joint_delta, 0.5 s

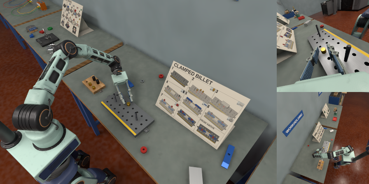R joints -27 73 -30 72 -15 86 -42, 467 -105 53, -53 -73 -42, -81 59 0, 36. Torso joints 406. Base. Camera -47 -609 869, 54 43 -73, 56 -82 -7

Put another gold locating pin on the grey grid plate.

R449417484521498570481503
